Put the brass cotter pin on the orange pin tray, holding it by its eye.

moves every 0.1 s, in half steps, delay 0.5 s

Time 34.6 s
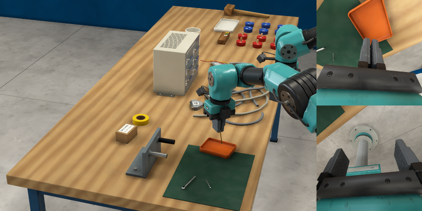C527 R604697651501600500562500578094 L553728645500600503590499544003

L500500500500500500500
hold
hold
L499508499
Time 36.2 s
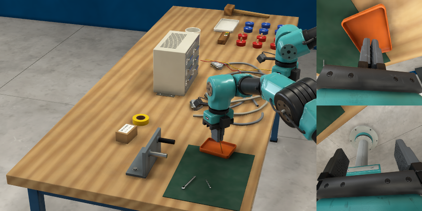C527 R604697651501600500562500578094 L552738648500600500586500550003

L500522497
L500512497
hold
hold
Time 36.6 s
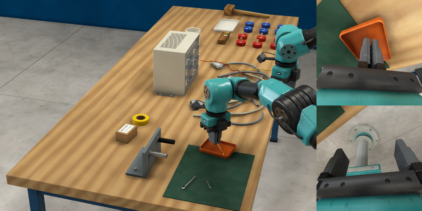C527 R604697651501600500562500578094 L551743651500600500586500550003

L500500500500500500510
hold
hold
hold
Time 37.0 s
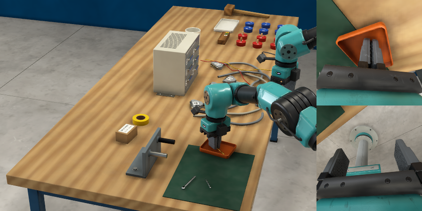C527 R604697651501600500562500578094 L551747651500600500586500550003

L500498500
L500482500
L501460499500500500537
L505434493
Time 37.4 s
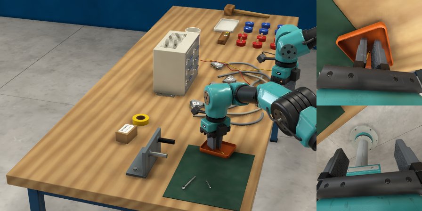C527 R604697651501600500562500578094 L551747651500600500586500550013

L510416484500500500540
L518410468500500500540
L524416458500500500540
L524438458500500500540
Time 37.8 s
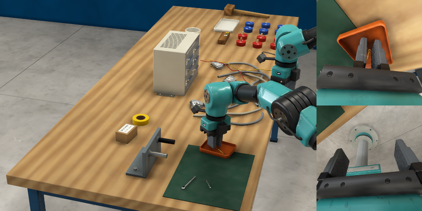C527 R604697651501600500562500578094 L551744651500600500586500550013

L521456463500500500540
L513480478499500499534
hold
hold
